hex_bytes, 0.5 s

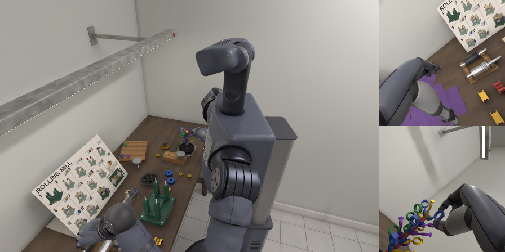R 26 809 1156, -54 33 77, -45 -89 6, 7, tips 15 31 125, 15 64 126, 6 44 67, -9 41 60, -21 41 54. L -266 692 382, 0 100 0, 96 0 -30, 96, tips 15 12 123, 21 -106 124, 4 -106 125, -13 -107 122, -28 -104 102. Base. Camera 981, 0 55 84, 100 -1 0

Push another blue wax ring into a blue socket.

8247BA85E83F795905FFF800800800800800800800800800800800800800800800800800800800800800000800800800800800800800800800800800800800800800800800800
